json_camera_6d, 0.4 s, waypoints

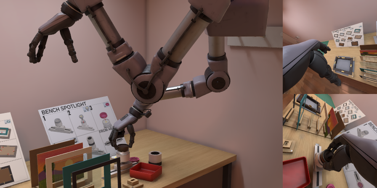R -78 222 1590, 0 98 19, -97 5 -26, 46, tips 15 16 125, 23 78 126, 5 77 126, -11 40 66, -27 38 59. L -255 -105 1099, 1 98 19, 99 2 -12, 96, tips 15 12 123, 26 -105 124, 5 -106 125, -16 -106 122, -40 -102 103. Base. Camera 632, -1 -98 -19
{"right": {"position": [-0.078, 0.222, 1.590], "rotation": [0.261, 0.179, -0.949, -0.965, 0.052, -0.256], "gripper": 0.046, "thumb": [0.015, 0.016, 0.125], "index": [0.023, 0.078, 0.126], "middle": [0.005, 0.077, 0.126], "ring": [-0.011, 0.040, 0.066], "little": [-0.027, 0.038, 0.059]}, "left": {"position": [-0.255, -0.105, 1.099], "rotation": [0.126, -0.184, 0.975, 0.992, 0.018, -0.125], "gripper": 0.096, "thumb": [0.015, 0.012, 0.123], "index": [0.026, -0.105, 0.124], "middle": [0.005, -0.106, 0.125], "ring": [-0.016, -0.106, 0.122], "little": [-0.040, -0.102, 0.103]}, "base": [0.000, 0.000, 0.000]}

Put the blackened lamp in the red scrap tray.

{"right": {"position": [-0.078, 0.222, 1.590], "rotation": [0.261, 0.179, -0.949, -0.965, 0.053, -0.256], "gripper": 0.027, "thumb": [0.018, 0.052, 0.114], "index": [0.021, 0.059, 0.122], "middle": [0.005, 0.059, 0.120], "ring": [-0.011, 0.040, 0.062], "little": [-0.027, 0.038, 0.056]}, "left": {"position": [-0.255, -0.105, 1.099], "rotation": [0.126, -0.184, 0.975, 0.992, 0.018, -0.125], "gripper": 0.096, "thumb": [0.015, 0.012, 0.123], "index": [0.026, -0.105, 0.124], "middle": [0.005, -0.106, 0.125], "ring": [-0.016, -0.106, 0.122], "little": [-0.040, -0.102, 0.103]}, "base": [0.000, 0.000, 0.000]}
